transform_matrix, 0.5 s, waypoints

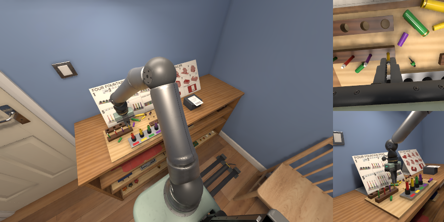R 534 80 85, 0 0 -100, 0 -100 0, 7. Base. Camera 1 107 689, 59 -37 -71, -53 -85 0
matrix: 1.000 0.002 -0.001 0.534 0.002 -1.000 0.002 0.080 0.000 -0.002 -1.000 0.085; gripper: 0.007
base: 0.000 0.000 0.000

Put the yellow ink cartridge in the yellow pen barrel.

matrix: 1.000 0.003 0.000 0.534 0.003 -1.000 0.002 0.080 0.000 -0.002 -1.000 0.119
